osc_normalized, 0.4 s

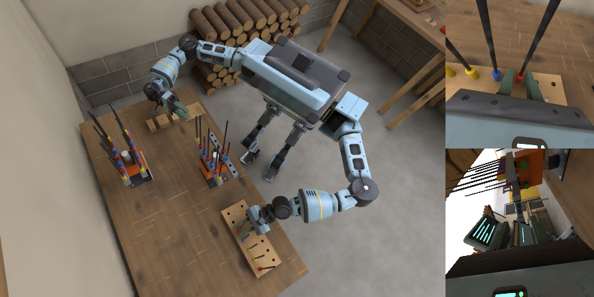R 492 -321 938, -7 100 0, 0 0 -100, 44. L 720 179 805, 73 -38 -57, -47 -89 0, 26. Base. Camera 948 181 1876, -40 -25 -88, -63 78 7

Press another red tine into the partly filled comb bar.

[0.000, 0.000, 0.000, 0.000, 0.000, 0.000, 0.20, 0.000, 0.000, 0.005, 0.000, 0.000, 0.000, 1.00, 0.000, 0.000, 0.000]
